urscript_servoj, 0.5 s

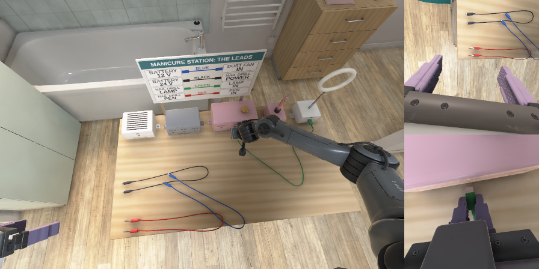R joints 32 45 -61 84 -38 -45 106, 521 -308 891, 40 -9 -91, -23 -97 0, 16. L joints 105 97 -98 134 -80 11 -72, 328 376 1215, 16 -27 -95, -37 -91 20, 94. Torso joints 697. Base. Head -19 66. Camera 216 -20 1726, 38 -13 -91, -33 -94 0
servoj([0.5628, 0.7931, -1.0722, 1.4726, -0.6617, -0.7822, 1.8481]) # right
rq_move(212) # right
servoj([1.8359, 1.6961, -1.7017, 2.3352, -1.3878, 0.1897, -1.2523]) # left
rq_move(0) # left
set_torso([0.697])
set_base([0.000, 0.000, 0.0000])
set_head([-0.3343, 1.1512])

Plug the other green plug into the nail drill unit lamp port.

servoj([0.5717, 0.7862, -1.0685, 1.4551, -0.6654, -0.7741, 1.8391]) # right
rq_move(255) # right
